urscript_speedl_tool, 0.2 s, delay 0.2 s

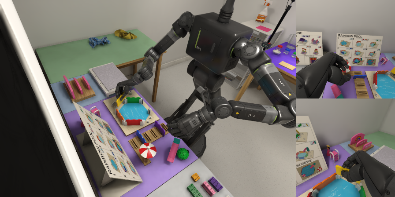R -117 754 764, -24 83 -50, -94 -7 33, 2, tips 16 37 124, 21 55 125, 4 52 125, -13 51 121, -28 52 109. L 153 621 477, -49 76 42, 65 0 76, 18, tips 15 -30 125, 21 -63 125, 4 -63 126, -12 -63 122, -27 -65 109. Base. Camera 884, 5 70 71, 100 -8 0

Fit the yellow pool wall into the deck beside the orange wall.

speedl(in_tool([-0.006, 0.000, 0.012, 0.00, 0.00, 0.00]), a=5) # right
rq_move(255) # right
set_thumb([0.000, 0.000, 0.000]) # right
set_index([0.000, 0.000, 0.000]) # right
set_middle([0.000, 0.000, 0.000]) # right
set_ring([0.000, 0.000, 0.000]) # right
set_little([0.000, 0.000, 0.000]) # right
speedl(in_tool([-0.002, 0.000, -0.001, 0.00, 0.00, 0.00]), a=5) # left
rq_move(209) # left
set_thumb([0.000, 0.000, 0.000]) # left
set_index([0.000, 0.000, 0.000]) # left
set_middle([0.000, 0.000, 0.000]) # left
set_ring([0.000, 0.000, 0.000]) # left
set_little([0.000, 0.000, 0.000]) # left
set_base([0.000, 0.000, 0.00])
